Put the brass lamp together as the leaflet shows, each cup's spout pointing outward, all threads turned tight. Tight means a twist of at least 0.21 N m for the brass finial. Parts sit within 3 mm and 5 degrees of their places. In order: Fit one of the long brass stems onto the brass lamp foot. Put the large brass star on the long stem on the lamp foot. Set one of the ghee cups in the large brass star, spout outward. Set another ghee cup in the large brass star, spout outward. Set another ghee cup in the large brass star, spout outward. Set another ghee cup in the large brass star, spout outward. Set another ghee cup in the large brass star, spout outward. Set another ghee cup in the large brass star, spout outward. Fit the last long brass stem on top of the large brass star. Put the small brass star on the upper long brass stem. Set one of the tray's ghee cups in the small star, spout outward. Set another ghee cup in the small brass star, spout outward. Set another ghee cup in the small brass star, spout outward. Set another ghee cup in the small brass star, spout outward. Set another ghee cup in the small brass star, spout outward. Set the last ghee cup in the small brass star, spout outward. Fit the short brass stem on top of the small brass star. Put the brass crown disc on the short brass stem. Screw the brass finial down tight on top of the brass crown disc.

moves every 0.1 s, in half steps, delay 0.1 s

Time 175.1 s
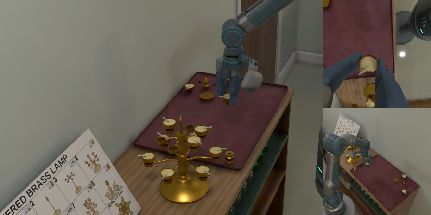C531 R539736647501600501561500421040e620623640

R419466430499512502500
R420466428499510502500
R423466427499510502500
R425466425497508501500
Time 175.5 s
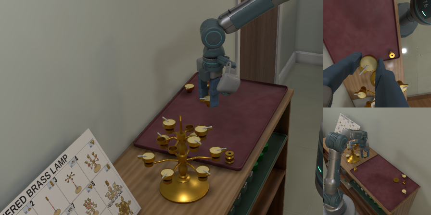C531 R523730634500600501555501416040e609628636

R429466422497506501500
R431466421499506502500
R433466417
R435466416499502502500
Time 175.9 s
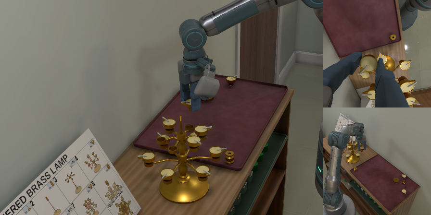C531 R508723618500600501550501414040e597635629

R438468415
R440470414
R439474411
R439482411
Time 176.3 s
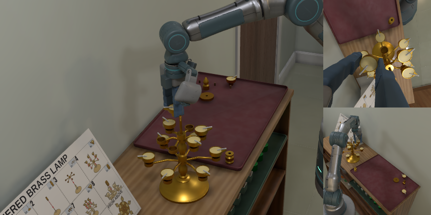C531 R494717600500600501550501413040e585646620

R441500416
R449518426
R465532451
R485536477
